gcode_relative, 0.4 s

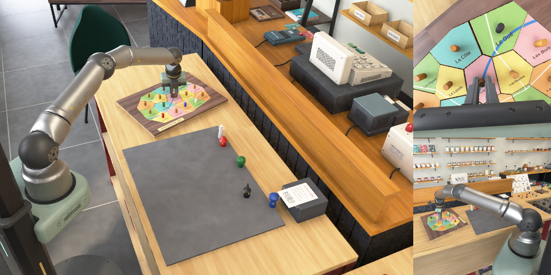R 773 -7 36, 13 11 -99, 63 -77 -1, 10. Base. Camera -535 -923 1134, 66 37 -65, 50 -87 1

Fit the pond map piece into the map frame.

G91 G1 X0.0 Y0.0 Z0.0 A0.0 B0.0 C0.5 S30.4
